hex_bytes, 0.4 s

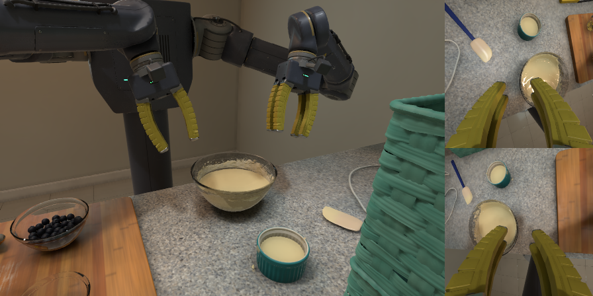R -88 212 524, 35 91 -21, -92 30 -26, 46. L 151 211 592, -18 91 -37, -92 -29 -26, 46. Camera 382, 0 39 92, 100 -1 0

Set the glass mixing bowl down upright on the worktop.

done
